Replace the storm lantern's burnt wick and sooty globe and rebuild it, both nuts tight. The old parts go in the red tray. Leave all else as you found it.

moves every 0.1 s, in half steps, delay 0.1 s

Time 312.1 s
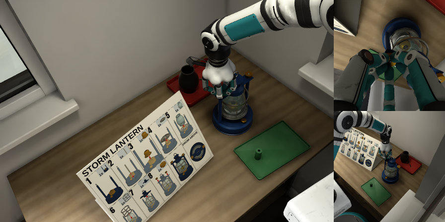C552 R522710429506600505599494508017t500486646i515495647m514514649r491512647l488498645e573587364

R506514500506608505500m499504500
R506514500504592505500m499501500r500499500l489489507
R504516501502550501500i499502499m497497498l489489507
Rm496495498l488489507
R504516501500504500500m497495497l488488507
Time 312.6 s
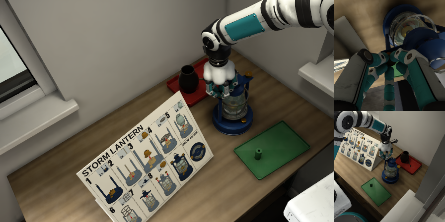C552 R522710429505600504582498442018t500485646i515494647m511516649r491513647l488498645e573587365

Ri498502498l487487507
Ri498503498m499498499l486487508
R504510501499486496500l486486508
R504498501496446495500i497502498
R502488501496414495500i497501499l486486508
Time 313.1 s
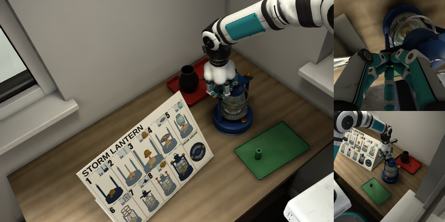C552 R523709429505600504587497450014t500485646i515496646m509512647r491512647l487496646e573587365

R500490500495402497500i500499501l489491505
R502494499495398497500l505506497
R504498499494398495500l510510494
R504500499494398495500l509509495
R504502499495398497500l505505497
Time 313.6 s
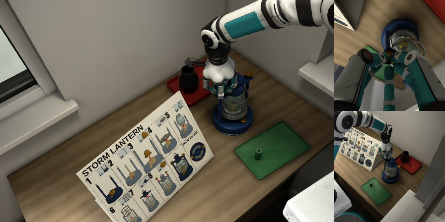C552 R522708429506600504591493540014t500485646i514496647m509512647r491512647l482492649e573586364

R504502499495398497500
R502498499494398495500
R502498499494398495500
R504498499494398495500
R504498499494398495500
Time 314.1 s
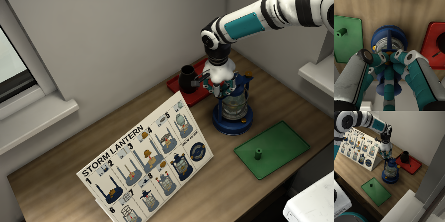C552 R522709429506600504518495598014t500485646i514496647m509512647r491512647l485495647e573586364

R502498499493398496500
R502500499493398496500
R504500499495398497500
R504498499495398497500
R502496499494398495500
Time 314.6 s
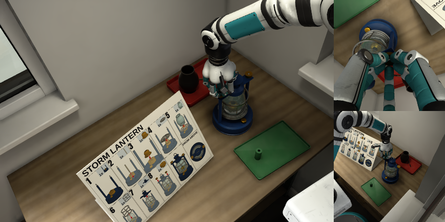C552 R522709429505600504430501571014t500485646i514496647m509512647r491512647l485495647e573586364

R502498499494398495500
R502500499494398495500
R504500499494398495500
R504498499494398495500
R504498499495398497500
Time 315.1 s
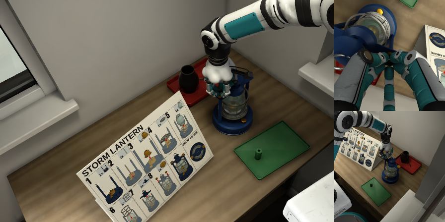C552 R522709429506600504402507482014t500485646i514496647m509512647r491512647l485495647e573586364

R502498499495398497500
R502498499494398495500
R502498499494398495500
R504500499494398495500
R504504499494400495500
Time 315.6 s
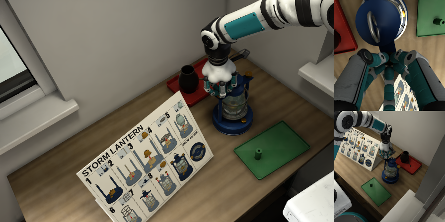C552 R522709429506600504459506409014t500485646i514496647m509512647r491512647l485495647e573586364

R504510499498458499500
R502516499503542503500
R504518499506590505500
R504518501506602505500
R504516501503604503500m499502501l500498501
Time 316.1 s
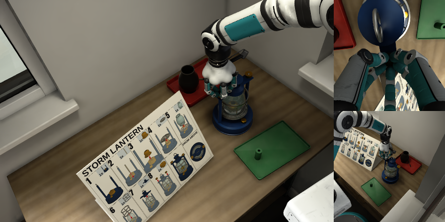C552 R522710429505600505449507414013t500485646i514494647m510510646r494513646l486497646e573587365

R504516501503606503500r496499501
R506516500505606503500i501504500m498503501l501497500
R506516500506606505500l502496500
R506516498506606505500i502505500r495499501
R506516500505606503500i502506500m496504500l502495500
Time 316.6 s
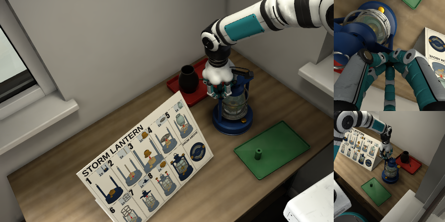C552 R522710429505600505400505493014t500485646i513492646m510512647r493513646l485497646e573587365

R506516498505606503500i502507501l502496500
R506516498506606505500r494498502
R506516498504604505500i503506502
R506516500504604505500m499499500
R506516500503606503500i503507501m501498500l502499500
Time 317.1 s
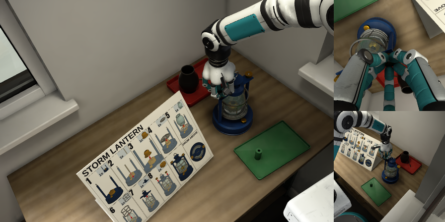C552 R522710429505600505437500578015t500485646i513493646m507515647r490512647l485494647e573587365

R504518501505606503500i504508502r498499501
R506518500505606503500i504507502m500498500l501501500
R506518498506606505500i503505501
R506518500506606505500i504506501r499499500l502499499
R506518500503606503500m499500500r500499500
